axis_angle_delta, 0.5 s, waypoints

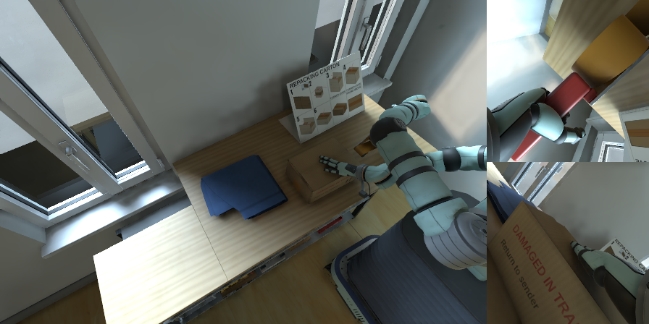R 441 161 73, 30 12 -95, 89 32 32, 26, tips 47 87 63, 22 121 81, 4 131 84. L 531 -213 184, 86 -31 -41, 51 61 61, 0, tips 16 -18 105, 16 -28 69, 5 -25 66. Base. Camera 119 683 983, 52 -20 -83, -46 -89 -7

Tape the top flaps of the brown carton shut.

right position: 0.0 -0.1 -0.9; rotation: -0.43 0.90 -0.01 2.5; gripper: 1.2; thumb: 0.0 0.0 0.0; index: 0.0 -1.3 1.3; middle: -0.1 -1.2 1.2
left position: 0.0 2.6 -3.1; rotation: 1.00 -0.01 -0.01 16.1; thumb: 0.1 0.0 0.0; index: 0.0 0.1 -0.4; middle: 0.1 0.0 -0.5
base: 0.0 0.0 0.0
